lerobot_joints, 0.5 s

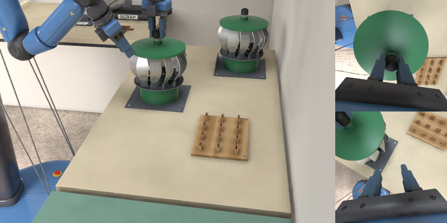R joints 21 9 123 22 -109 146, 512 -297 259, 46 21 -86, 42 -91 0, 46. L joints -33 56 46 0 -102 -82, 616 -136 254, 0 0 -100, 90 -43 0, 29. Torso joints 803. Base. Camera 604 -1564 750, 3 87 -50, 100 -4 -1
{"right_j1.pos": 21.3, "right_j2.pos": 9.3, "right_j3.pos": 123.2, "right_j4.pos": 22.5, "right_j5.pos": -109.1, "right_j6.pos": 145.8, "right_grip.pos": 49, "left_j1.pos": -33.3, "left_j2.pos": 56.3, "left_j3.pos": 46.1, "left_j4.pos": -0.1, "left_j5.pos": -102.3, "left_j6.pos": -82.4, "left_grip.pos": 31, "t1.pos": 802.6, "forward.pos": 0.0, "left.pos": 0.0, "turn_left.pos": 0.0}

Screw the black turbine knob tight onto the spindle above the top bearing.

{"right_j1.pos": 21.3, "right_j2.pos": 9.2, "right_j3.pos": 123.3, "right_j4.pos": 22.5, "right_j5.pos": -109.1, "right_j6.pos": 145.7, "right_grip.pos": 49, "left_j1.pos": -33.4, "left_j2.pos": 56.3, "left_j3.pos": 46.4, "left_j4.pos": 0.0, "left_j5.pos": -102.6, "left_j6.pos": -139.2, "left_grip.pos": 0, "t1.pos": 802.8, "forward.pos": -0.1, "left.pos": 0.1, "turn_left.pos": 0.0}
